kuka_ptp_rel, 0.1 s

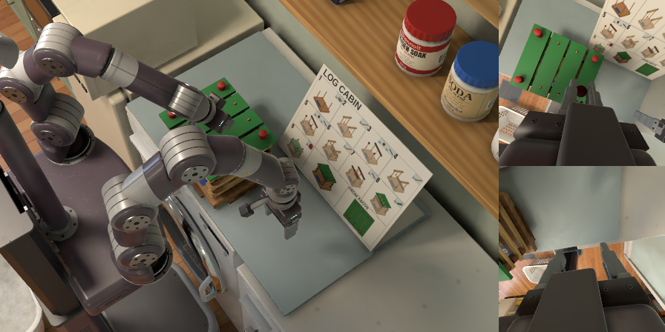R joints 15 5 34 104 0 37 -15, 382 -272 214, 0 1 -100, 0 -100 -1, 68. L joints -44 -14 48 90 -35 45 81, 397 -13 323, 47 11 -88, 24 -97 0, 21. Torso joints 803. Base. Camera -53 -846 1694, 27 43 -86, 82 -57 -3

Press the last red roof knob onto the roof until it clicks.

L: PTP_REL {A1 -2.35, A2 -0.26, A3 3.10, A4 0.93, A5 -2.69, A6 -1.77, A7 6.14}
L: GRIP(0.0)
